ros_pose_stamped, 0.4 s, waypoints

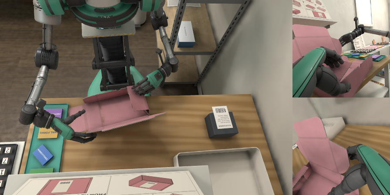R 552 -119 928, -33 79 -52, 93 35 -6, 96, tips 15 -12 123, 21 105 124, 4 107 125, -13 107 122, -28 105 102. L 362 111 865, 10 -81 -58, -68 38 -63, 50, tips 15 -15 124, 21 -81 126, 4 -80 125, -12 -85 121, -28 -79 110. Base. Camera 818 49 1696, -42 11 -90, 15 99 5
right_pose: {position: {x: 0.5525, y: -0.1190, z: 0.9283}, orientation: {x: -0.507, y: -0.708, z: -0.257, w: 0.420}}
right_gripper: {position: 0.0960}
right_thumb: {thumb_x: 0.0148, thumb_y: -0.0118, thumb_z: 0.1231}
right_index: {index_x: 0.0209, index_y: 0.1054, index_z: 0.1240}
right_middle: {middle_x: 0.0037, middle_y: 0.1067, middle_z: 0.1255}
right_ring: {ring_x: -0.0126, ring_y: 0.1067, ring_z: 0.1219}
right_little: {little_x: -0.0282, little_y: 0.1049, little_z: 0.1019}
left_pose: {position: {x: 0.3623, y: 0.1113, z: 0.8654}, orientation: {x: 0.344, y: -0.820, z: 0.439, w: 0.125}}
left_gripper: {position: 0.0501}
left_thumb: {thumb_x: 0.0150, thumb_y: -0.0150, thumb_z: 0.1245}
left_index: {index_x: 0.0211, index_y: -0.0808, index_z: 0.1256}
left_middle: {middle_x: 0.0044, middle_y: -0.0795, middle_z: 0.1250}
left_ring: {ring_x: -0.0118, ring_y: -0.0845, ring_z: 0.1214}
left_little: {little_x: -0.0278, little_y: -0.0790, little_z: 0.1102}
base: {forward: 0.0000, left: 0.0000, turn_left: 0.000}

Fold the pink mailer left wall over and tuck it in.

right_pose: {position: {x: 0.5138, y: -0.1274, z: 0.9467}, orientation: {x: -0.468, y: -0.736, z: -0.253, w: 0.420}}
right_thumb: {thumb_x: 0.0152, thumb_y: -0.0117, thumb_z: 0.1236}
right_index: {index_x: 0.0214, index_y: 0.1060, index_z: 0.1243}
right_middle: {middle_x: 0.0037, middle_y: 0.1066, middle_z: 0.1255}
right_ring: {ring_x: -0.0121, ring_y: 0.1063, ring_z: 0.1220}
right_little: {little_x: -0.0281, little_y: 0.1049, little_z: 0.1019}
left_pose: {position: {x: 0.3681, y: 0.1068, z: 0.8641}, orientation: {x: 0.372, y: -0.827, z: 0.394, w: 0.152}}
left_gripper: {position: 0.0708}
left_thumb: {thumb_x: 0.0154, thumb_y: -0.0046, thumb_z: 0.1244}
left_index: {index_x: 0.0211, index_y: -0.0891, index_z: 0.1256}
left_middle: {middle_x: 0.0044, middle_y: -0.0905, middle_z: 0.1250}
left_ring: {ring_x: -0.0128, ring_y: -0.0913, ring_z: 0.1213}
left_little: {little_x: -0.0278, little_y: -0.0920, little_z: 0.1082}
base: {forward: 0.0000, left: 0.0001, turn_left: 0.000}
